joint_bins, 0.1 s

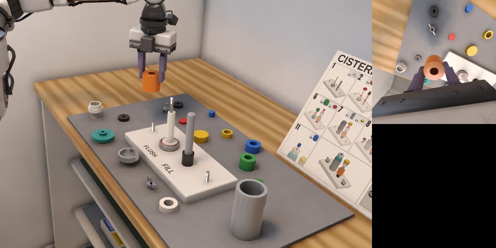R joints -74 102 81 105 77 96 109, 690 171 155, 0 0 -100, 63 -78 0, 45. Torso joints 597. Base. Camera 161 -782 595, 50 73 -47, 84 -53 7

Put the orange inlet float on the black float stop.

133 133 124 132 122 129 114 95 128 128 128 128
